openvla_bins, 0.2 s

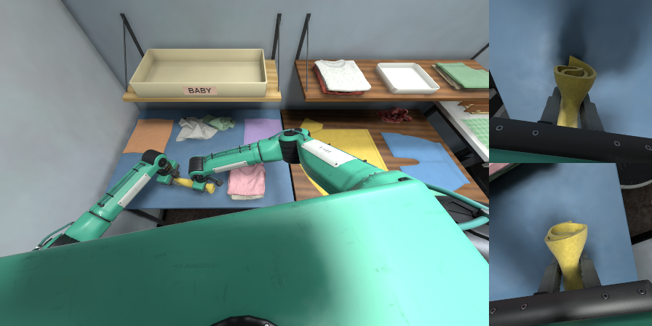R -201 118 820, -10 48 87, -22 84 -49, 26. L -342 94 836, 10 51 85, 22 -85 49, 26. Base. Camera 807, 0 -50 -87

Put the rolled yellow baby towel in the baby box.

129 119 115 129 127 127 60 128 119 114 130 127 126 60 128 128 128
